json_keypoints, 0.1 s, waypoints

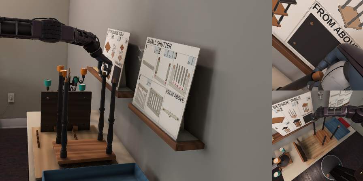R 671 3 416, 0 -1 -100, 100 3 0, 6, tips 12 26 104, 13 52 105, 6 37 54, -8 33 49, -18 33 45. Base. Camera 271 -1474 707, 36 91 -23, 93 -35 9
{"arm": {"points": [670.8, 3.9, 535.6, 658.1, 2.9, 415.6, 683.7, 3.7, 415.6], "thumb": [12.1, 26.3, 104.2], "index": [13.2, 52.5, 105.1], "middle": [5.8, 36.7, 54.3], "ring": [-8.1, 33.4, 49.3], "little": [-17.6, 32.9, 44.5]}, "base": [0.0, 0.0, 0.000]}

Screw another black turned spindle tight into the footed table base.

{"arm": {"points": [672.4, 3.7, 535.6, 662.6, 7.1, 415.6, 681.1, -0.6, 415.5], "thumb": [13.7, 39.2, 100.3], "index": [14.3, 41.5, 101.4], "middle": [5.8, 37.2, 53.2], "ring": [-8.1, 34.4, 47.4], "little": [-17.6, 33.9, 43.7]}, "base": [0.0, 0.3, 0.000]}
